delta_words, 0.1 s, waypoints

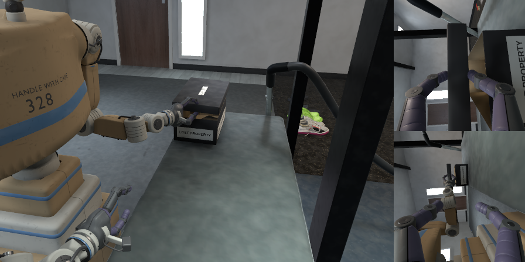R -163 478 581, 32 10 94, -12 99 -7, 54, tips 0 -35 146, 0 35 146. L 5 452 1143, 66 5 75, -3 100 -4, 28, tips 0 21 145, 0 -24 146. Camera 719, 1 44 90, 100 -2 0

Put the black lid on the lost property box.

R right 0 tipaway 0 close 1t500499500i500501500 L right 1 down 20 near 5 cw 1 close 15t500479491i500534484
